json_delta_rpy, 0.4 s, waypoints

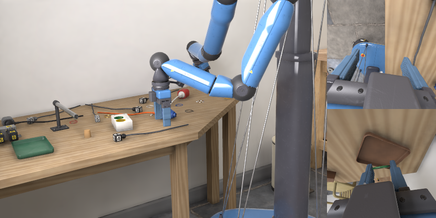R -64 -781 48, -41 -9 -91, 21 -98 0, 37. L 461 -12 90, 0 0 -100, 0 -100 0, 94. Base. Camera 931 1516 573, -29 -92 -27, -95 31 -5

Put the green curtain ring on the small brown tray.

{"right": {"position": {"x": 0.1, "y": -0.4, "z": -6.4}, "rotation": {"roll": -0.2, "pitch": -0.1, "yaw": 0.1}, "grip": 0.35}, "left": {"position": {"x": 0.1, "y": 0.5, "z": -0.1}}}
